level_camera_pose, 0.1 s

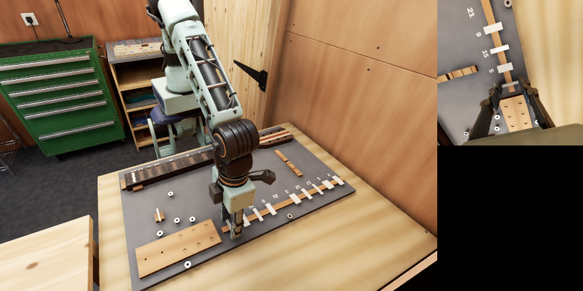R 29 520 306, 0 100 0, 40 0 -91, 44. Base. Camera 561, 0 64 77, 100 1 0
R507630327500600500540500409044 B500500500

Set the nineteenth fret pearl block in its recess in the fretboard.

R507629327500600500540500409040
